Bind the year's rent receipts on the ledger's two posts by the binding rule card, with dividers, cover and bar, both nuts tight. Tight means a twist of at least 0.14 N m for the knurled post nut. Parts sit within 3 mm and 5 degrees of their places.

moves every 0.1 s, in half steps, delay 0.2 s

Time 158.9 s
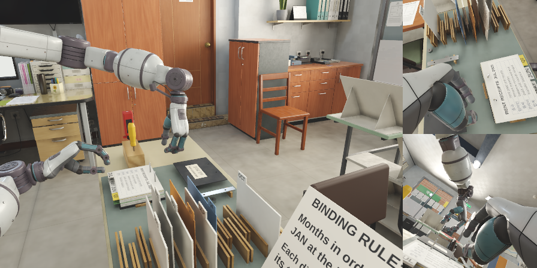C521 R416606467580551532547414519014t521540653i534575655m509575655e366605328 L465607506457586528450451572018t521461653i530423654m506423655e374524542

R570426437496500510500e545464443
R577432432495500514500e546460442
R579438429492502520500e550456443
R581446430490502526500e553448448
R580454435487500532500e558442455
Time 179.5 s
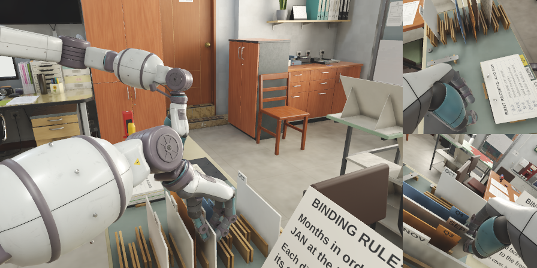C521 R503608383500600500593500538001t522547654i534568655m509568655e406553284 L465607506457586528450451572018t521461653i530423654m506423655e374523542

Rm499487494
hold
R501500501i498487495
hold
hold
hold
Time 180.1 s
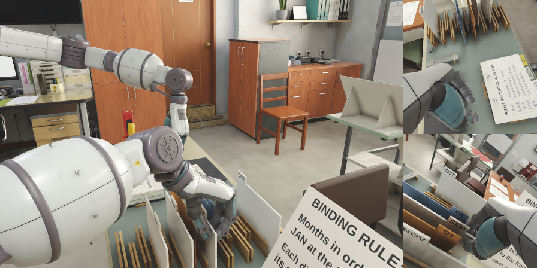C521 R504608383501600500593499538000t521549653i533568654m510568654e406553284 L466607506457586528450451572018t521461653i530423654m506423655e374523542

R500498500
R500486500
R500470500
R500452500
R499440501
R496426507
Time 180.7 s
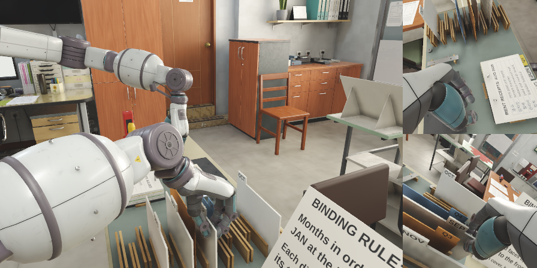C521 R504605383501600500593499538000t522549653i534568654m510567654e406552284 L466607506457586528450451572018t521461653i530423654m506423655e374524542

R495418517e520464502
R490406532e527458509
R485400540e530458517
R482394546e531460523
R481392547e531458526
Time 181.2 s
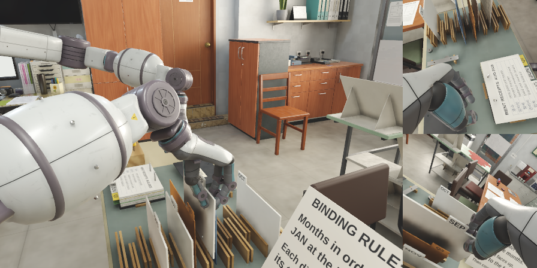C521 R502586386501600500593499538000t522549653i534568654m510567654e410544283 L466607506457586528450451572018t521461653i530423654m506423655e374523542

R472402553503500494500e523468522
R460424558507500487500e513486515
R446460561512500475500e496516502
R437490559514500467500
R433516555516500463500
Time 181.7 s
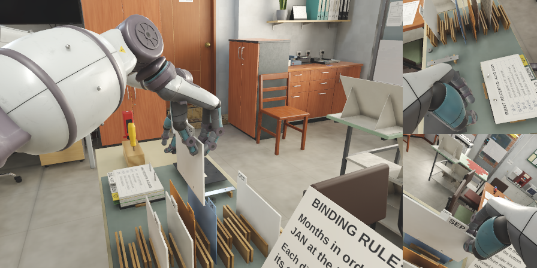C521 R496562399505600502592494538000t522549653i534568654m510567654e416536289 L466607506457586528450451572018t521461653i530423654m506423655e374524542

R433524552516500463500
R433530552516500463500
R433534552515498460500e458578507
R431538554515498460500e454584512
R430540552517500461500e447590519
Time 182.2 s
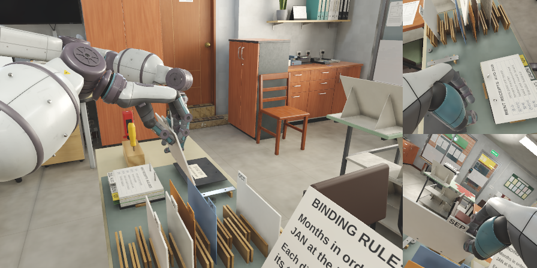C521 R481563414536592514586462534000t522549653i534567654m510567655e409551288 L466607506457586528450451572018t521461653i530423654m506423655e374524542

R430544552517500461500e439596525
R428548551515498460500e433594528
R427556552515498460500e428594531
R424562552515500460500e422592534
R421568553517500461500e421586538
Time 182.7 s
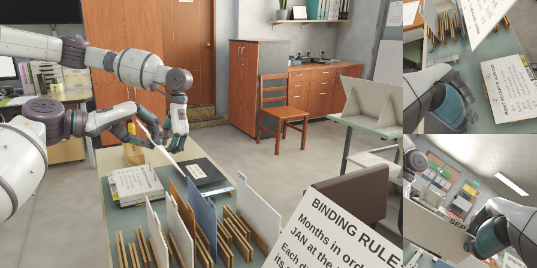C521 R465572427564572526567431527000t522549653i534567654m510568655e396573293 L466607506457586528450451572018t521461653i530423654m506423655e374523542

R423572551514498461500e424576538
R427576549514498464500e434566542
R433574549514500464500e448552547
R442570547514500467500
R451566547514500470500
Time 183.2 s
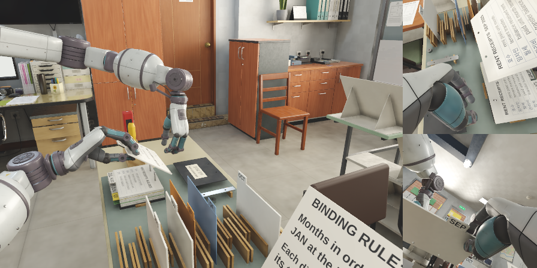C521 R447587440583544533541410516000t521549653i534567654m510568655e378593302 L465607506457586528450451572018t521461653i530423654m506423655e374524542

R461562545516500474500i497489495m498486492
R469556545516500477500
R479552543515500478500
R487548543515500481500
R490546540513502483500
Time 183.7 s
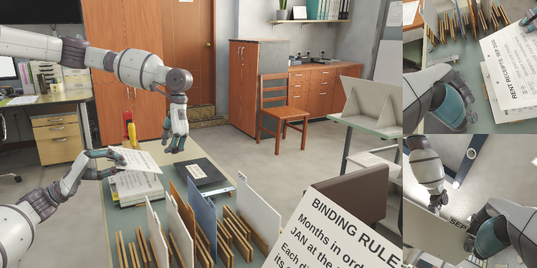C521 R435602452592516537516401503000t521549653i534567654m510568655e370602318 L466607506457586528450451572018t521461653i530423654m506423655e374523542

R491540536514502485500
R494526521
R499510507503500497500
hold
hold
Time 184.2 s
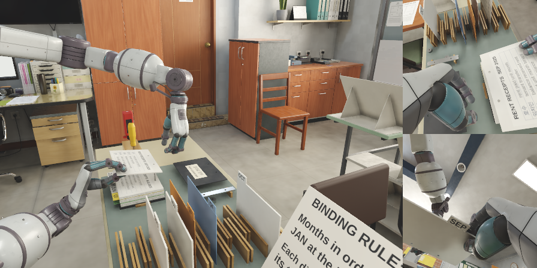C521 R433611461593498537502400491000t521549653i534567654m511568655e368605335 L466607506457586528450451572018t521461653i530423654m506423655e374524542

R500500500
hold
R500508500
R501522499500504503500t504524490m497485492
R501526499e496502513
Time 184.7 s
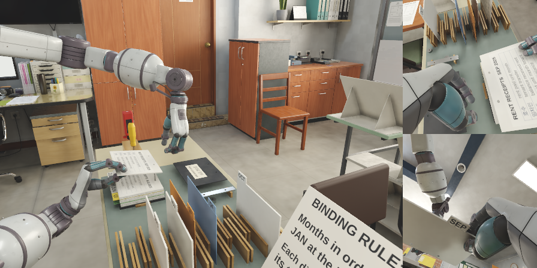C521 R433611461593498537501400492000t521549653i534567654m511568655e368605335 L466607506457586528450451572018t521461653i530423654m506423655e374523542

R500514500
hold
hold
hold
R500502500499500499500
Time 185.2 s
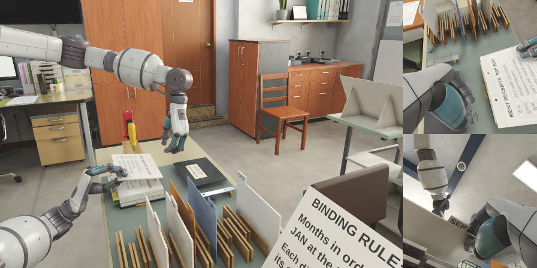C521 R433616461594499535502400492000t521549653i534567654m509568655e368605337 L466607506457586528450451572018t521461653i530423654m506423655e374523542

R500504500
R500508500
R499510499
R499514499501500499500
R500514500
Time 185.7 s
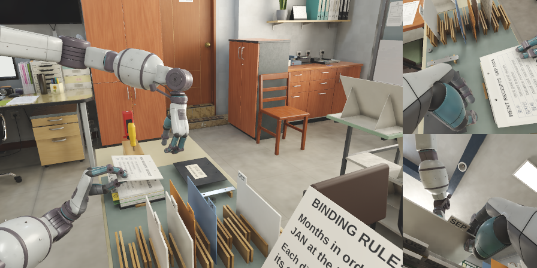C521 R433617461594499535502400493000t521549653i534567654m509568655e368605337 L466607506457586528450451572018t521461653i530423654m506423655e374523542

hold
R500504500
hold
R500500500
hold
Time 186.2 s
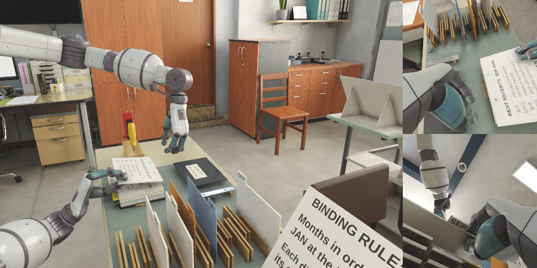C521 R433619461594498535501400492000t521549653i534567654m509568655e367605338 L466607506457586528450451572018t521461653i530423654m506423655e374523542

R500500500499500504500
R501504501496500510500
R501504501495500514500
R503502500492500517500
R503504500491500522500
R503504500490500526500
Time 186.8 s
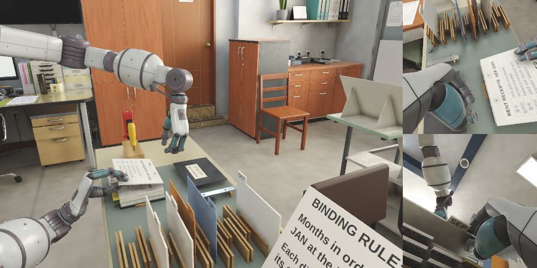C521 R433620461594505535507400495000t521549653i534567654m509568655e366606336 L466607506457586528450451572018t521461653i530423654m506423655e374523542

R501504501488500530500
R503502500487500529500
R503504500490500523500t505524490i498490496m498484491
R503504500494500519500
hold
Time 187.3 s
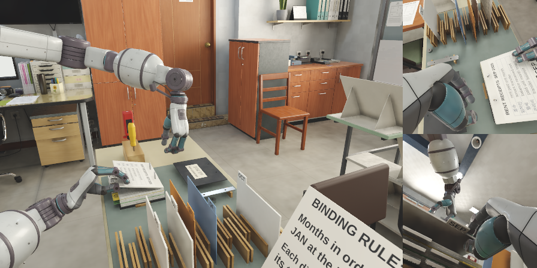C521 R434622461590530533530405505000t521549653i534567654m509568654e363607330 L465607506457586528450451572018t521461653i530423654m506423655e374523542

hold
Rm498486493
hold
R503500500499500501500t503520493i498493498m499489495
R503500500497500503500t501507498i499498499m500496498
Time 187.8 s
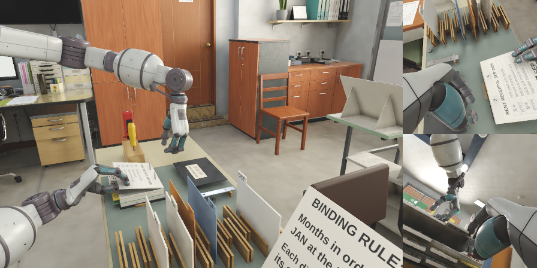C521 R434623461587538533537407508000t521548653i534566654m509568654e361607328 L465607506457586528450451572018t521461653i530423654m506423655e374523542

R503500500496498504500t501500500i500501500m501500500
R501500501496498504500t501500500m501501500
R503498500496498504500t501500500i500501500
R500498500496498504500t500500499i500501500m500502500e510496493
R500498500496498504500t500498499i500503500m500503500
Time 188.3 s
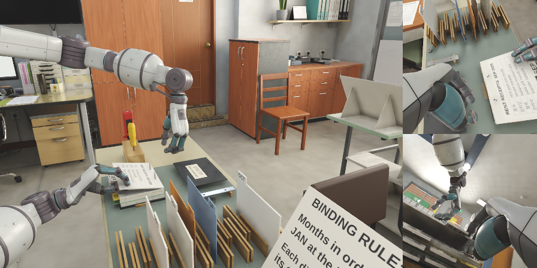C521 R434623461586540533539409510002t521546654i534567654m509568654e362607327 L465607506457586528450451572018t521461653i530423654m506423655e374523542

R500498500496498504500t500496499i500507500m500506500
R500498500496498504500t500495499
R500498500496498504500t500496500i500504501
R499498499496498504500
R494498497496498504500
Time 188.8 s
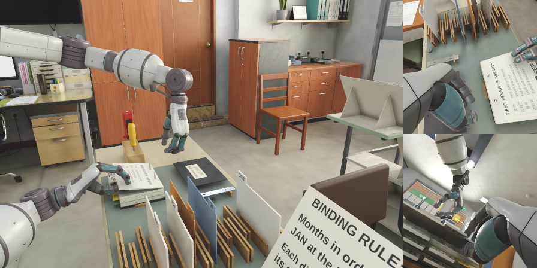C521 R434623461583545532542411515012t521541653i534573654m509574654e363606325 L466607506457586528450451572018t521461653i530423654m506423655e374524542

R488498495496498504500
R477500490496498507500t500501500
R463500484497500509500t500502500
R455500483496500510500
R457494482496500507500t500502500
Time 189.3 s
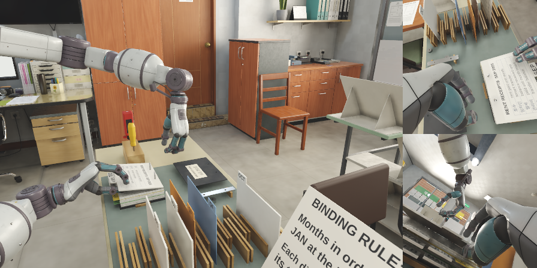C521 R431622460581550532546413519016t521538653i534575655m509575654e362606323 L466607506457586528450451572018t521461653i530423654m506423655e374524542

R464474477e489498471
R473454473500500500500e497494468
R497422470503500494500e511488467
R519406468504500490500e521484468
R540398469e534478469
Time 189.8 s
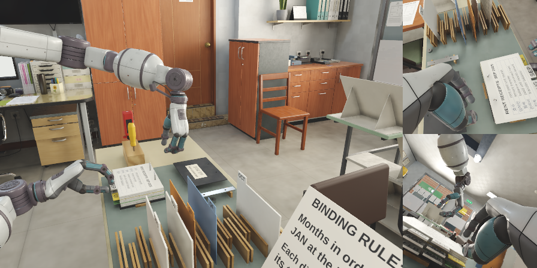C521 R421618454578554531550416521014t521541653i534575655m509575654e358607316 L465607506457586528450451572018t521461653i530423654m506423655e374523542

R555406467501500499500e541474470
R571412465499502504500e550468473
R579420464496502510500e557464474
R588424464494500516500e564456478
R592432465492500520500e571450479
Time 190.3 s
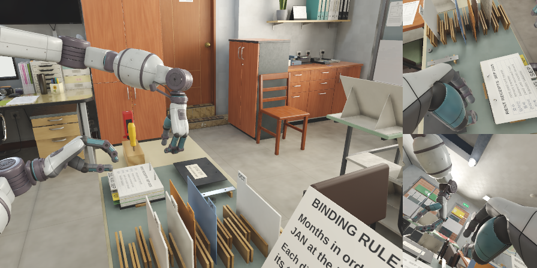C521 R432594446580552532548414519014t521541653i534575655m509575654e366601308 L465607506457586528450451572018t521461653i530423654m506423655e374524542

R595440465490500526500e579444486
R591452470487502534500e582438491
R578468474486502539500e576438500
R566478482484500537500e570440504
R553496487484500537500e560448509
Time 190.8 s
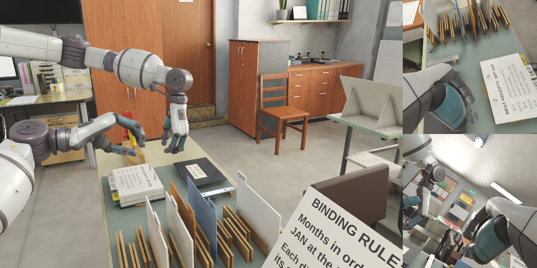C521 R454579437567569527564428526014t521541653i534575655m509575654e385588304 L465607506457586528450451571018t521461653i530423654m506423655e374524542

R548502487486500539500e557452515
R542506490486500539500e553452519
R541510491484500537500
R539512493484502537500
R537514493486502536500
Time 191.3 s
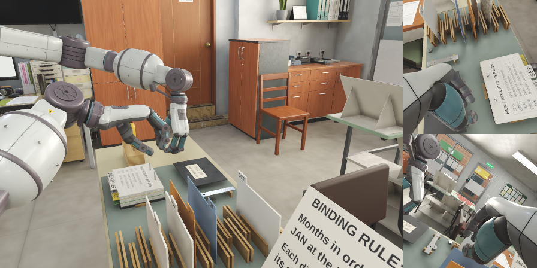C521 R467578433540590516583457534014t521541653i534575655m509575654e401575306 L465607506457586528450451571018t521461653i530423654m506423655e374524542

R532518495487500534500
R532522495487500532500
R528532496488500527500
R524542495491500522500e512486519
R511552497496500513500e499502507
